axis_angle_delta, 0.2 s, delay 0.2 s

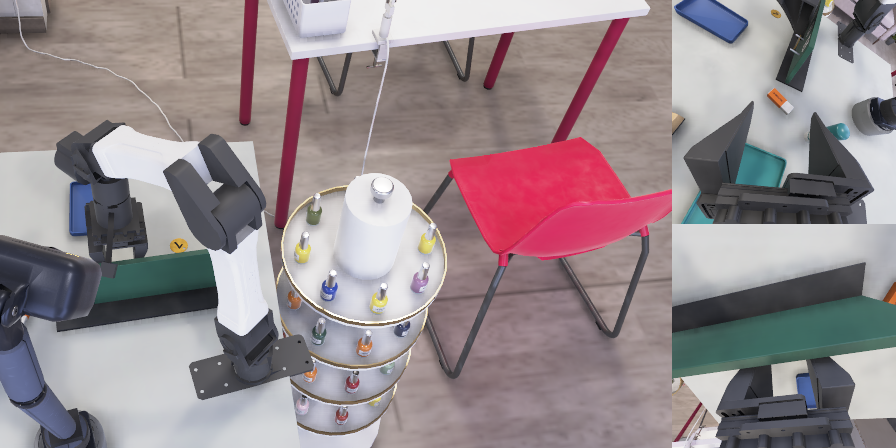R 257 -132 863, -11 1 -99, 11 99 0, 42. L 276 101 901, -5 -83 -56, -98 -6 18, 75. Camera -519 -63 2046, 52 -30 -80, -35 -93 13

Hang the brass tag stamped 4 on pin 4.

right position: 0.0 0.0 0.0; rotation: 0.19 -0.95 0.24 0.1; gripper: 2.9
left position: 0.0 0.0 0.0
